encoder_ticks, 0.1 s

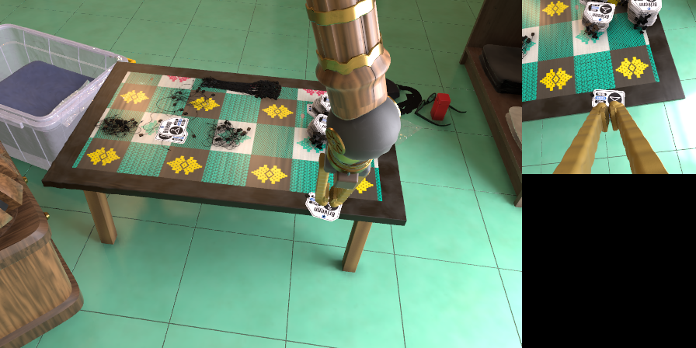R joints 45 67 94 56 32 -141, 746 -531 80, 31 31 -90, 70 -71 0, 1. Camera 237 -897 737, 47 53 -71, 78 -63 4
2561,2805,3120,2682,2409,446,1

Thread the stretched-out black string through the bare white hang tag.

2561,2807,3120,2686,2407,443,5
